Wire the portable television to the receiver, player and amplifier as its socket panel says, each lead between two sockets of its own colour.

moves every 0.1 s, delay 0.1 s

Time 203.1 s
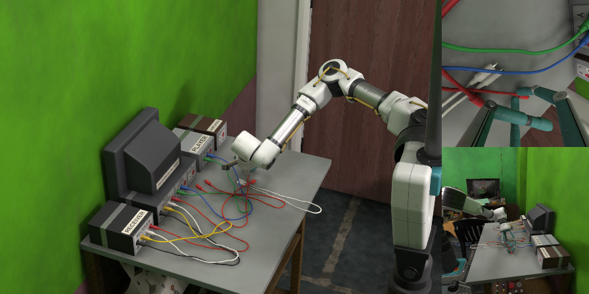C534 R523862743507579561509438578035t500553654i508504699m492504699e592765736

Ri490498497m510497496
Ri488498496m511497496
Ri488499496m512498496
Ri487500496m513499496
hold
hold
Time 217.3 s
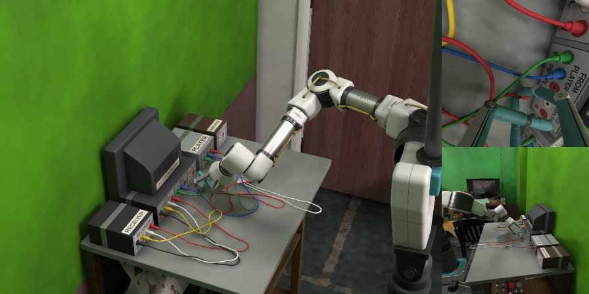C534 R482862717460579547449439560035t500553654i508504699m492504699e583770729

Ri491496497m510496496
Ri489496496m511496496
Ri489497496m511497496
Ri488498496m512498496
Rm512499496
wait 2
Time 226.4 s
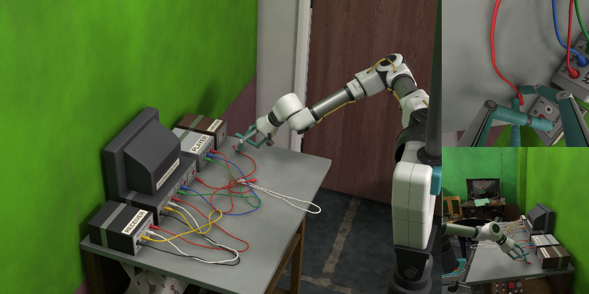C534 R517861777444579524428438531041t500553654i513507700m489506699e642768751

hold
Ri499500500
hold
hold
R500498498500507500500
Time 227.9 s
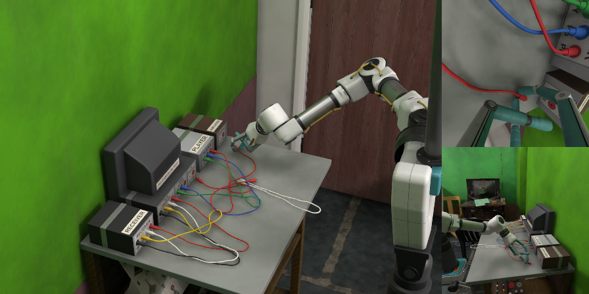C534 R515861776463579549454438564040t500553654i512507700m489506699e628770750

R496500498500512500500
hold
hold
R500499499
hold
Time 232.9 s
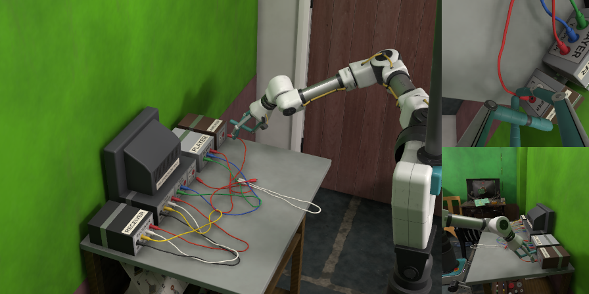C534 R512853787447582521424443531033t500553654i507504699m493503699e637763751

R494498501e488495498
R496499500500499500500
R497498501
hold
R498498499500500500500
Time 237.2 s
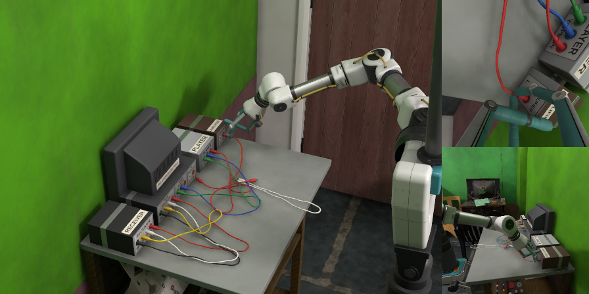C534 R508853789448583520422445530031t500553654i506501697m494500697e630762750

R495497501
R489497503
R482495505
R478494506e474499495
R480494505
R485495502
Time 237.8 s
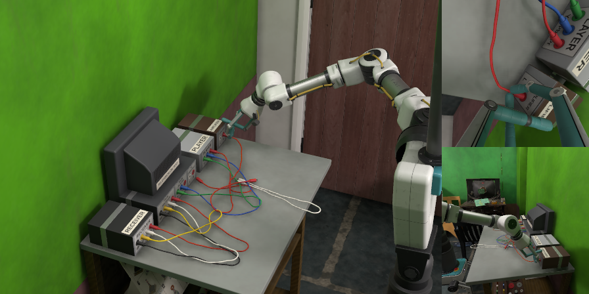C534 R506853790449584519422446530038t500553654i507491694m495491694e626762749

R495497499
R504499496
R509501495
R511501494
R507500495
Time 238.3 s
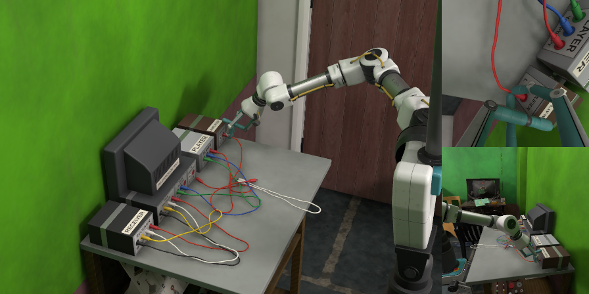C534 R507853789449584520422445530033t500553654i507496696m494495696e627761749

hold
R501499498
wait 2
R500498498
R497497499
R492496501
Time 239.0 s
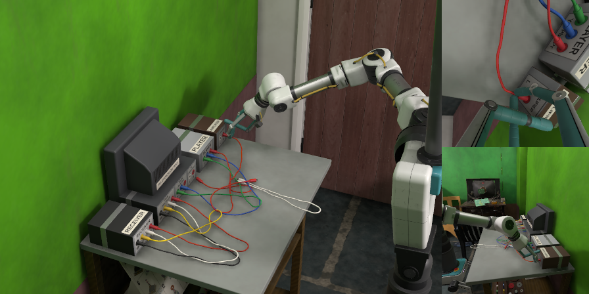C534 R508853789448583520422445530031t500553654i506501697m494500697e630762750

R485494503
R479493505
R478493505
R481494504
R490496501e492498498
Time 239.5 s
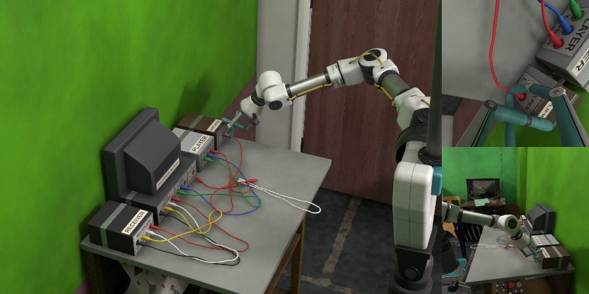C534 R505852790449584519422446530040t500553654i507489694m494489694e625762749

R500499498
R507500495
R511502494
R510501495
R506500496
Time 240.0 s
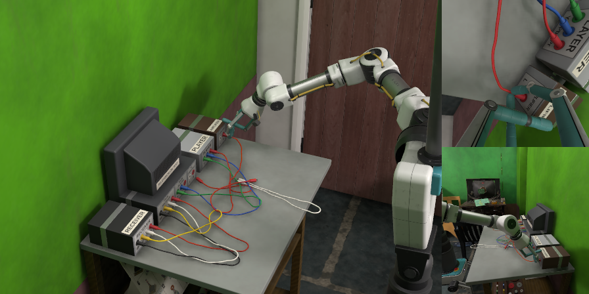C534 R506853789449584520422445530033t500553654i506496696m494495696e627761750

hold
hold
hold
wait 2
Ri510506500m490506500
Ri512507499m488507499
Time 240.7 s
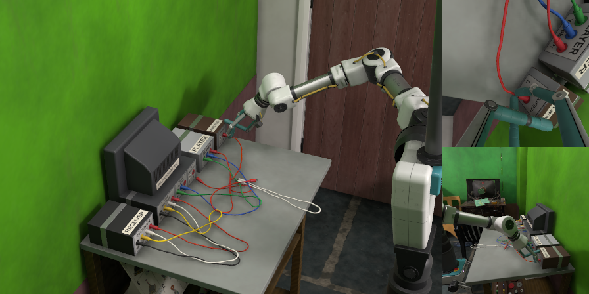C534 R508853789448583520422445530031t500553654i506502697m494501697e630762750

Ri511506498m488506498
Ri506503501m493503501
Ri498499502m502500502
Ri495498503m506499503
Ri494498502
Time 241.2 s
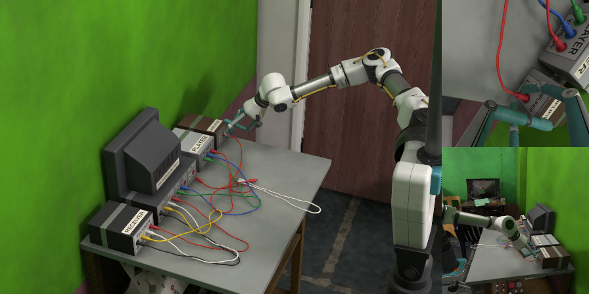C534 R508853789448583520422444530049t500553654i517508697m482508697e630762750

Rm504499501
hold
hold
hold
R503491497
R504484494
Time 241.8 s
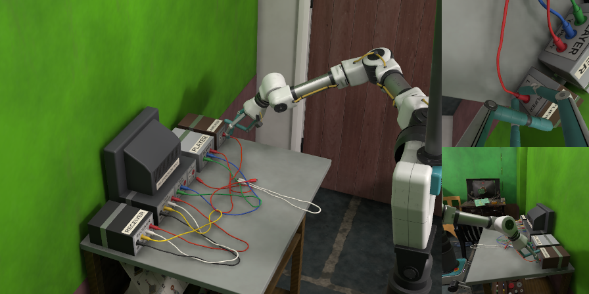C534 R508853789448583520422445530040t500553654i512506699m488506699e630762750

R500478480500502500500
R493479464500505500500
R483485449501509501500e490496498
R476491441502514502500e477499496
R473496437502517502500e467503494
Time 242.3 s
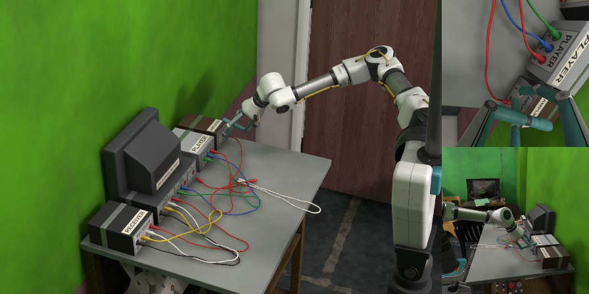C534 R505846777449583523425444535040t500553654i511506699m488506699e631760750

R471498435502520502500e456504490
R471499435502521503500e448505486
R470499435502521503500
R471499435502521503500
R471501436501520503500e438507472
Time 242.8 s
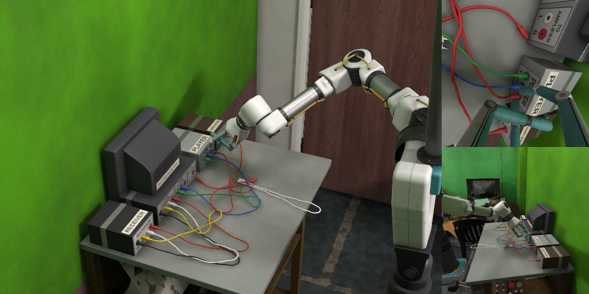C534 R493846751456580540439441553040t500553654i511506699m488506699e612761746

R473504440501517502500
R476507445501513502500
R482508457501508501500
R488508470
R494505484
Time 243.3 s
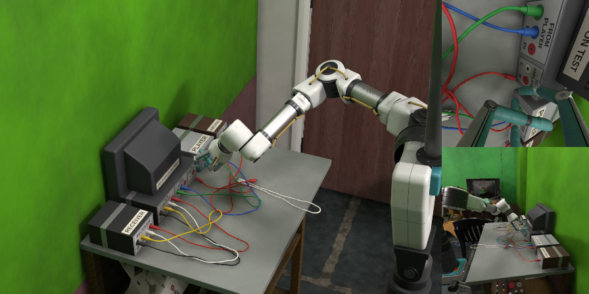C534 R483849729463579549453439563040t500553654i511506699m488506699e589764734

R498502493
hold
hold
hold
R501505500e500501500
R502512500500498500500e500505500
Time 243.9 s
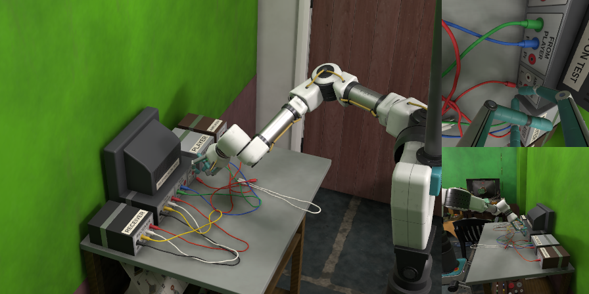C534 R481850726463579549453438563040t500553654i511506699m488506699e586766731

R502521501e501510500
R502527501500497500500e501515500
R502526501e500515499
R501519500
R501510499
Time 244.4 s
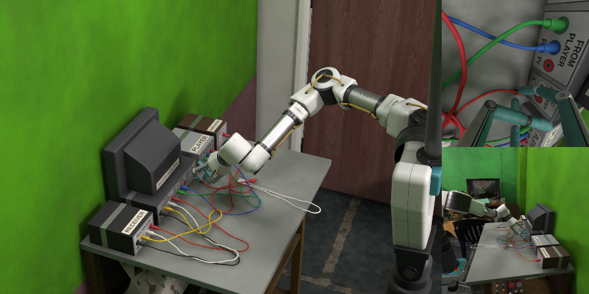C534 R482860727462579548451439562040t500553654i511506699m488506699e586769731

hold
hold
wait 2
Ri493496499m507497499
hold
Ri493496499m507497499
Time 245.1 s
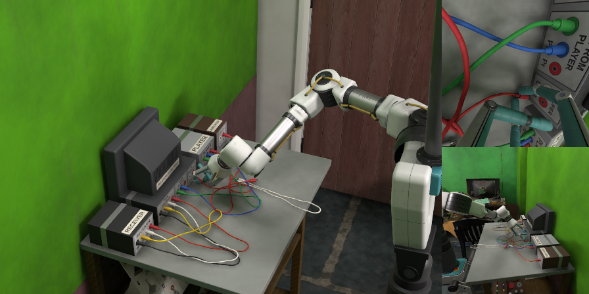C534 R482862727462579548451438562038t500553654i510506699m490506699e586771731

Ri492496498m507496499
Ri491496497m508497498
Ri489496496m510497497
Ri489497496m511497496
Ri488498496m512498496
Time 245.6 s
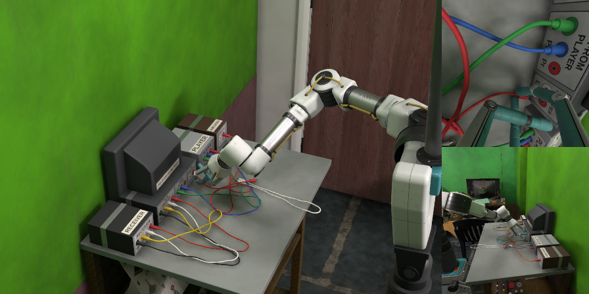C534 R482861727462579548451438562034t500553654i508503699m492503700e586771731

Ri487499496m513499496
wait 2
R500499499
R500498499
R500497499
R501496499
R505493498500497500500
R509491496500493500500
R513489496500488500500
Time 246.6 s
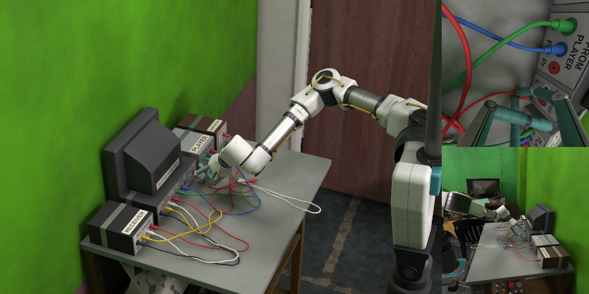C534 R483861727461579548450439561034t500553654i508504700m492504700e586771732

R514489497500483499500
R514489499500479499500
R513490499499478499500e531488519
R511488499499478499500
R508486500499478499500
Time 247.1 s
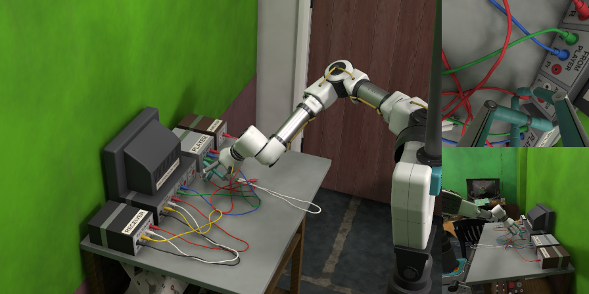C534 R487857726451580535435439546035t500553654i508504700m492504700e598767739

R503487501499482499500
R498489502499488499500
R496492502
R497496501500497500500
hold
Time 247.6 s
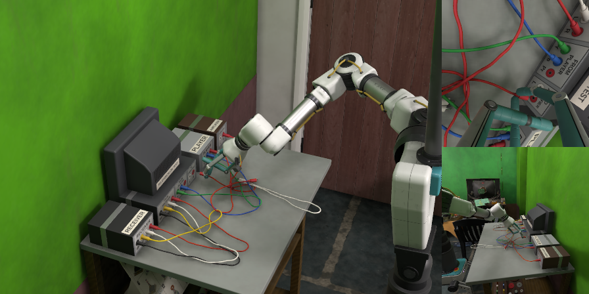C534 R487853726446581524426441533035t500553654i508504700m492504700e605763743

hold
hold
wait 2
R498498500499501498500
R494498501499501496500
R491498503498501495500
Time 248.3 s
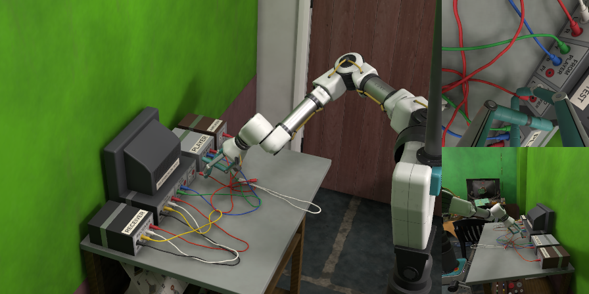C534 R487853726446581523426441532035t500553654i508504700m492504700e606763743

R491498503498501495500
R492497502498501496500
R494497501
R495498501
R497499501
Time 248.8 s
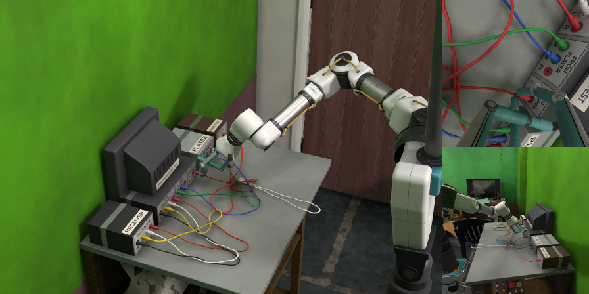C534 R484853727451584522423446535034t500553654i507504700m492504700e601760741

R498499500
hold
hold
hold
R498499500
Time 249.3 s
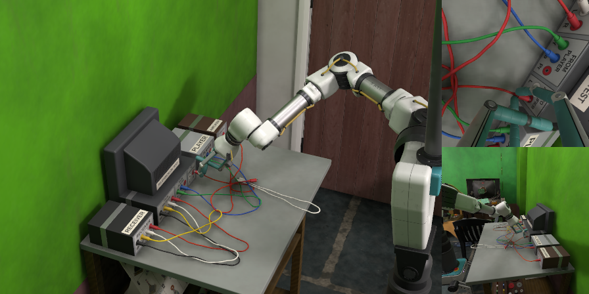C534 R483853728452585522423447535034t500553654i507503700m492503700e600760740

R497499500
R497498500
R497498500i488501496m512501496
Rm512502497
Ri488502497m512503497
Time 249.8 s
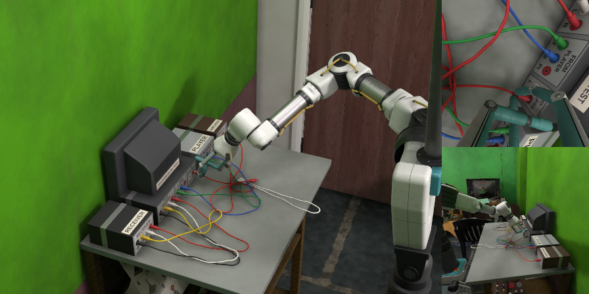C534 R482853728452585522423447535033t500553654i507501699m492501699e599760740

R499498500
hold
Ri489500495m513500495
Ri486500494m517501494
Ri482501494m521502493
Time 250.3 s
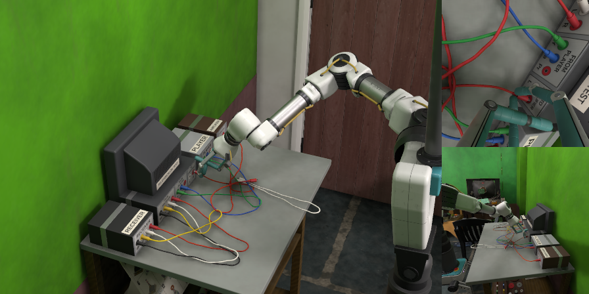C534 R482853728452585522423447535033t500553654i507501699m492500699e599760740

Ri479502493
hold
Rm520502493
hold
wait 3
R494497503e495497497
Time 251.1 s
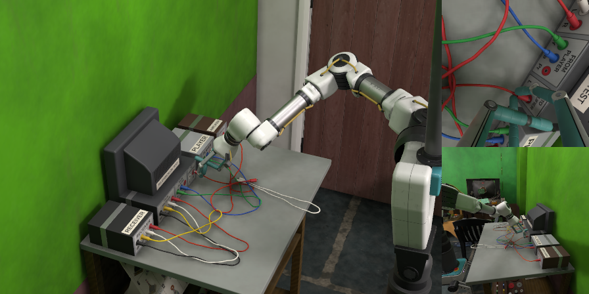C534 R482853728452585522423447535033t500553654i508501698m493500698e599760740

R488495506
R483494508
R481493508i481506495m519506495
R484493507i483512497m517512497
Ri479511495m520511495
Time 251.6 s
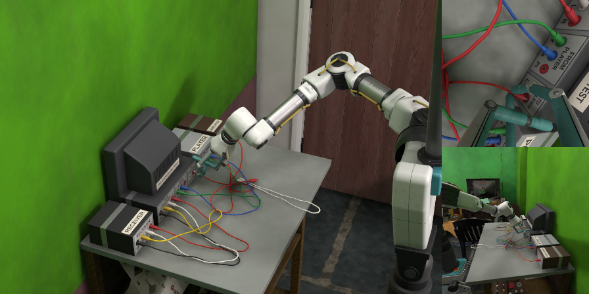C534 R480853729453586521422448535038t500553654i507492696m493491696e597759738

R496493502
R502494499
R506496498
R507498498
R505498498
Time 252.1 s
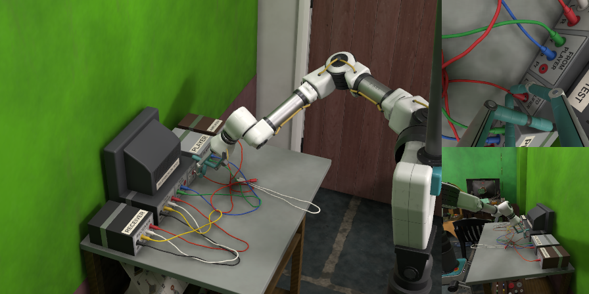C534 R480853729452585521422448535036t500553654i507493696m493493696e598760739

hold
hold
Ri481499493m520500493
Rm521498492
Ri481497492
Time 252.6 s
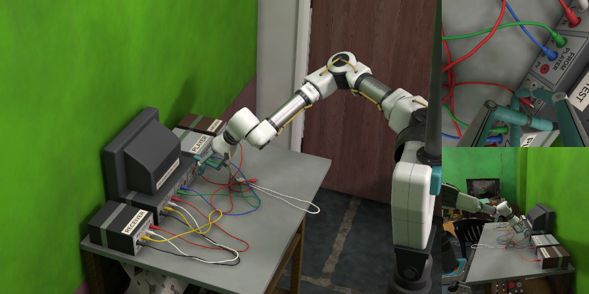C534 R481853729452585522423447535031t500553654i505503698m494502698e599760740

Rm520498492
hold
Ri481496492
hold
hold
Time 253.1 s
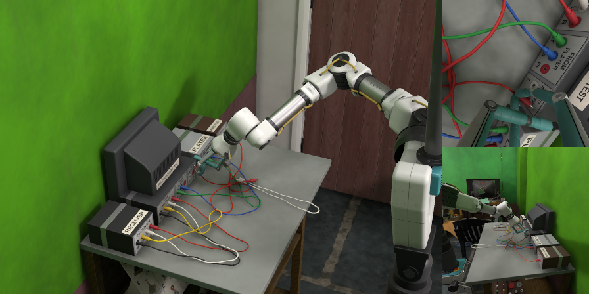C534 R481853729452585522423447535031t500553654i505503698m494502698e599760740

hold
hold
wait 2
R495498501
R489497502
R483495504e485499492
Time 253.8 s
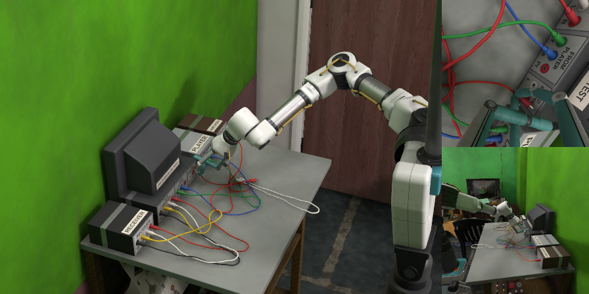C534 R481853729452585522423447535031t500553654i505503698m494501698e599760740

R482495505e486497492
R486495505
R495498502
R505499497
R513501494
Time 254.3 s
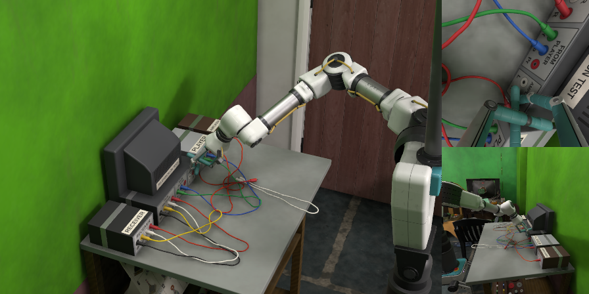C534 R476852731452585522423447535039t500553654i492503693m513492689e595759737

R518502492
R518502492
R512501494
hold
hold
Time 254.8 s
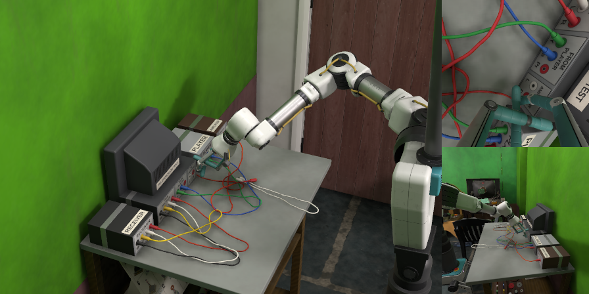C534 R481853729451585522423447535040t500553654i491505693m514494689e599760740

hold
Ri521502506m482509509
Ri523503506m478511510
Ri522503505m479511509
Rm483510504
hold
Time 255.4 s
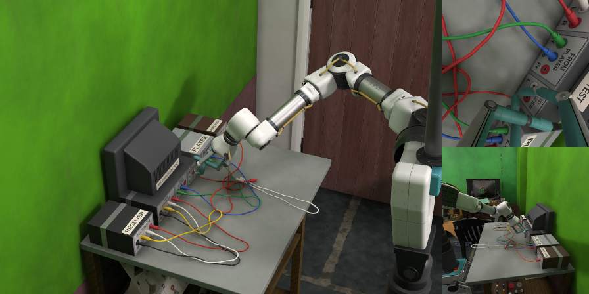C534 R481853729452585522423447535037t500553654i512508699m494503698e599760740

hold
hold
hold
hold
Ri488493498m513493498
hold
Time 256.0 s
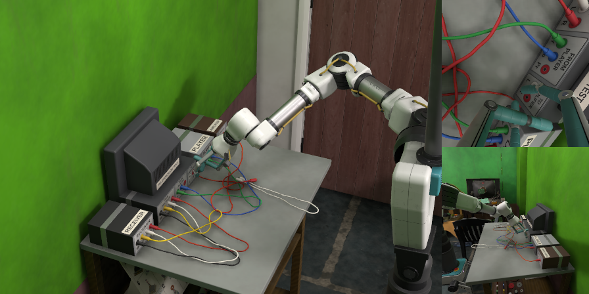C534 R481853729452585522423447535046t500553654i515509699m485509699e599760740

Rm510494499
hold
Ri497499500
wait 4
R505502504501500502500
R508507509502500504500
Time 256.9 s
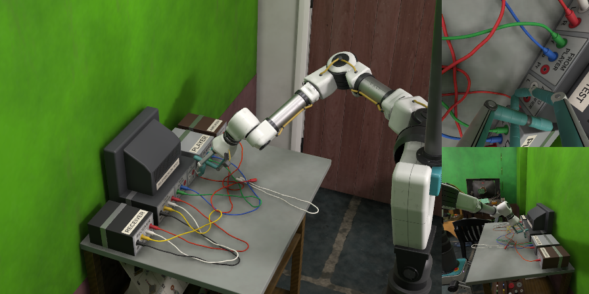C534 R481853729451585522423447535030t500553654i505502699m495502698e599760740

R511516514503500507500
R511522515504499508500e519522509
R508523511503499506500e514520506
R505518504502500504500e506515502
R506510497
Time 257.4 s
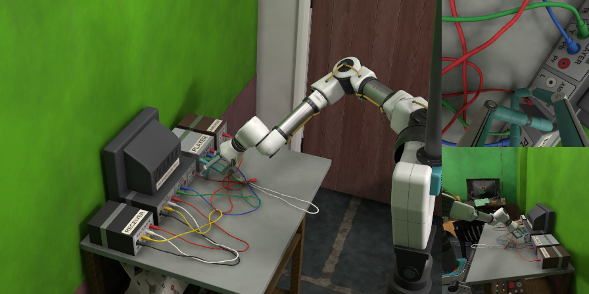C534 R485860734444579525427439532030t500553654i505502699m495502698e605766743

R511504491500502501500
R518502486500504500500m504499499
R524501482500505500500m506497498
R525501477500505500500i498497499m508494497
R524501474500506499500i496494497m509492496e503503501
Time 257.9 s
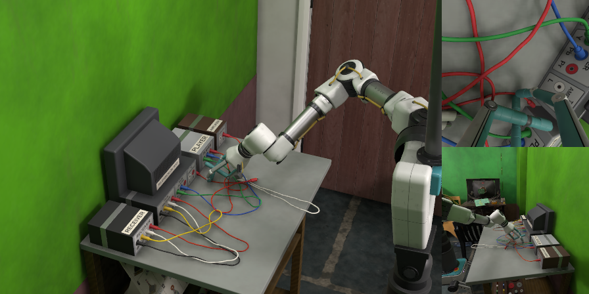C534 R490862730444578528430438535031t500553654i505504699m496504699e608769744

R517501470500506499500i495492496m509490495e495502498
R510501467500506499500i492490495m509490494e486503494
R503502469500505499500i490491495m509490495e484504493
R500501474499504499500i488493495m509493495e485504493
R499497483e491499496
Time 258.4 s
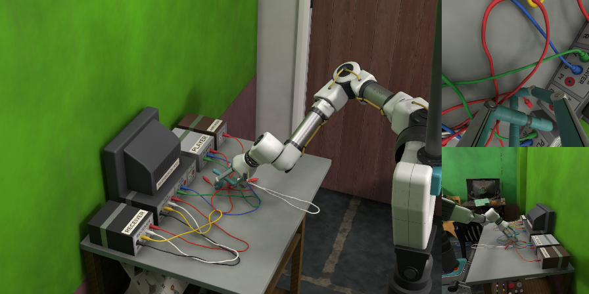C534 R495861719447578533433437540028t500553654i504499697m496499697e605771743

R499491491i499503501m502506501
R493482502m503509502
R486473511m502506501
R478472519m502500499
R474477522m501496499
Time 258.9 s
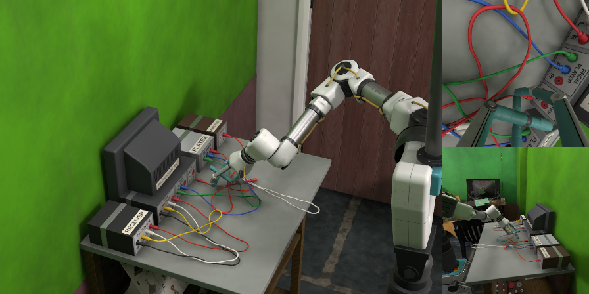C534 R492856719448579532433438542031t500553654i505501699m496505699e603768742

R477483520e493490497
R483488515
R491492508
hold
hold
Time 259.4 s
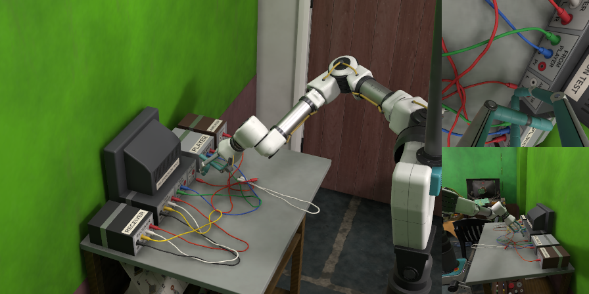C534 R485850726448579532433439542030t500553654i505501699m495503699e601764741

hold
Ri506505501m494504501
hold
hold
Ri502502500m498501500
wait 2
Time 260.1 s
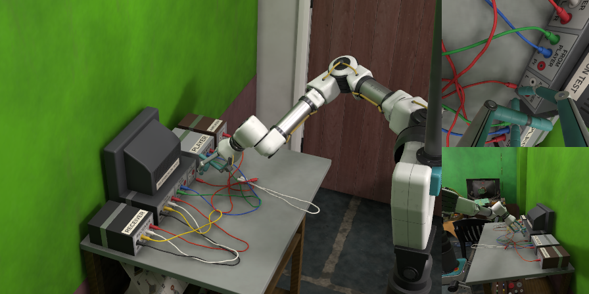C534 R484850726448579532433439542040t500553654i511507699m489506700e601764741

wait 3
R500505501
R499512502
R498522503
R498527504
R499525503e496514497
R500519501
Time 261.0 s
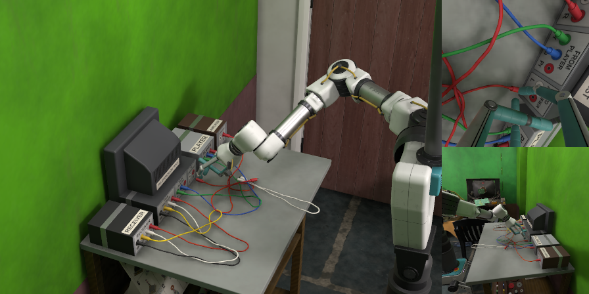C534 R484856728448579532433439542040t500553654i511507699m489506700e600768740

R500510500
R501504499
hold
hold
Ri493496499m507496498
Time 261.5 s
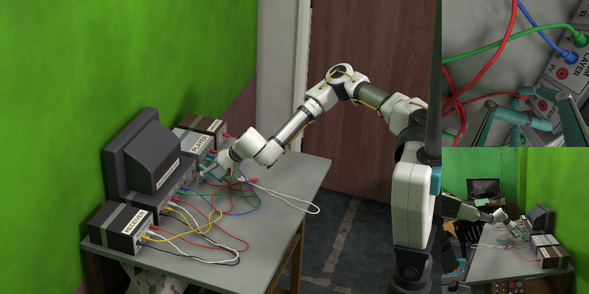C534 R484862728448579532433439542040t500553654i511507699m489506700e599770740

hold
Ri493496498m507496498
Ri492496497m508497498
Ri491496497
Ri490496496m509499498
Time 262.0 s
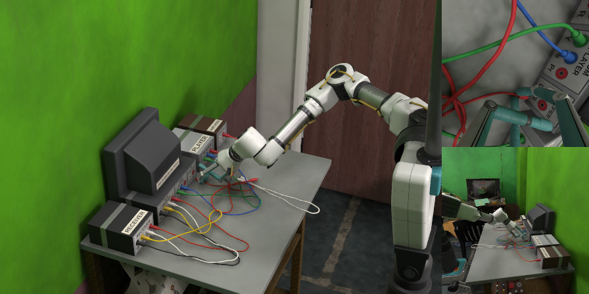C534 R483862728448579532433438542035t500553654i508504699m492503699e599770740

Ri489497496m510499498
Ri488498496m511500497
Ri488499496m512500496
Ri487500496
Rm510499497
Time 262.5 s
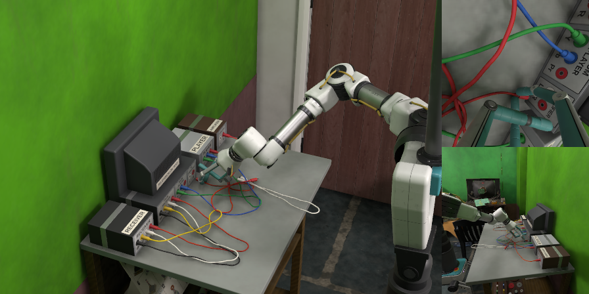C534 R484862728448579532433438542034t500553654i508503699m492504699e599770740

Ri489499497
hold
hold
Ri489499496
R500498499
R500497499
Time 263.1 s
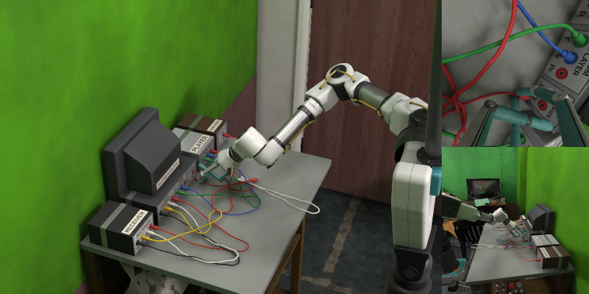C534 R484862728448579532433439542035t500553654i508504699m492504699e599770740

R501496499
R505492497500499500500
R510488495500497499500
R516481493499491497500
R517476493498487495500
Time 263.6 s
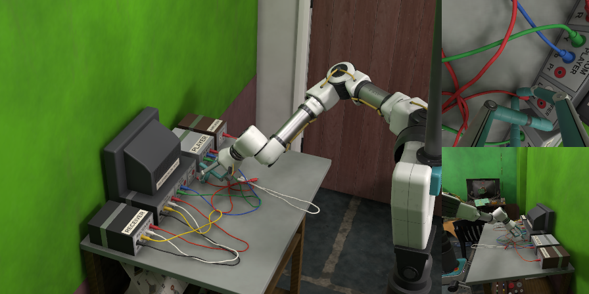C534 R485860728448579532433439541035t500553654i507504699m492504700e600769740

R510478496498489495500
R500485498498493497500e504485502
R495492499
hold
hold
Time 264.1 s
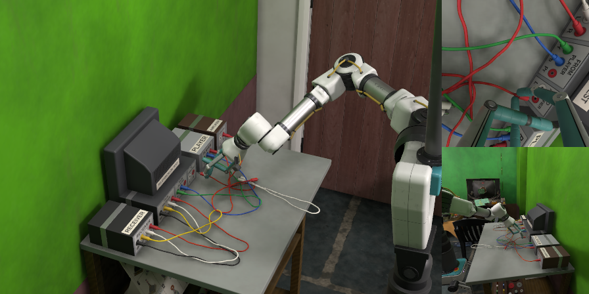C534 R488853726448582523425443534035t500553654i507505699m492504700e605762743

hold
hold
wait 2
R497499501500498498500
R494499502499497497500
R492498503499496496500
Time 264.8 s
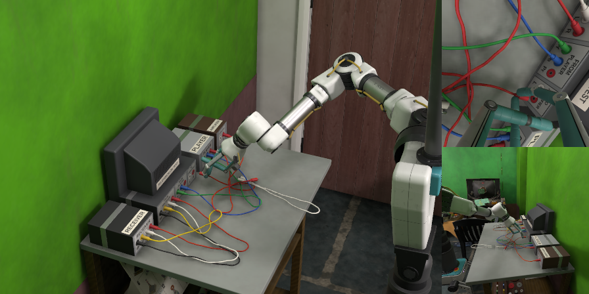C534 R487853726448583522424444533035t500553654i507505699m492504700e604762743

R492498503498496496500
R494497502
R497498500
hold
hold
